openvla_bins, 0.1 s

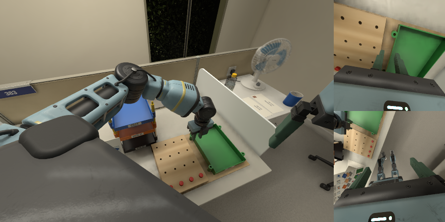R 251 77 214, 0 72 69, 84 37 -38, 110. L 155 135 667, -1 71 70, 94 -24 26, 29. Base. Head 32 44. Camera 658, 0 -72 -69

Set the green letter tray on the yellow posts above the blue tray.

128 128 128 128 128 128 255 131 132 131 128 128 128 67 128 128 128 128 128
